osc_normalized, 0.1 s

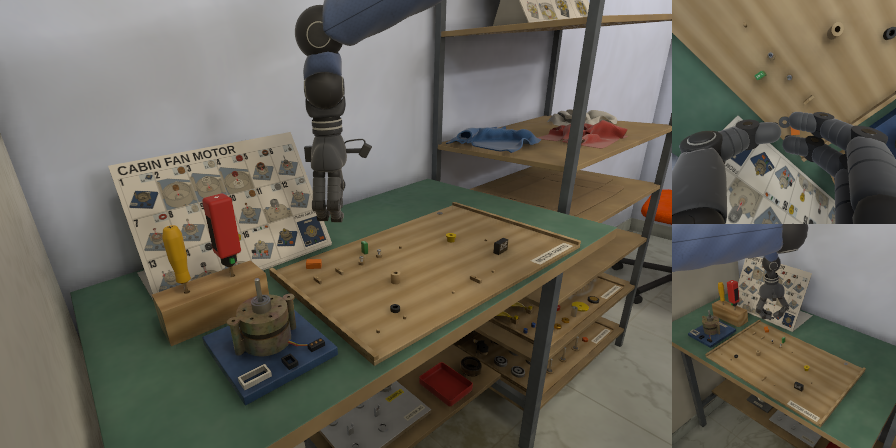R 881 -171 119, 0 0 -100, -71 71 0, 5, tips 0 -15 158, 15 15 161, -15 9 159. Base. Camera 193 267 445, 78 -50 -39, -56 -82 -7

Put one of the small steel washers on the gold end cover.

[-0.072, 0.126, 0.050, -0.011, 0.006, 0.087, 1.00, 0.000, 0.000, 0.000, 0.000, 0.000, 0.000, 0.000, 0.000, 0.000, 0.000, 0.000, 0.000]
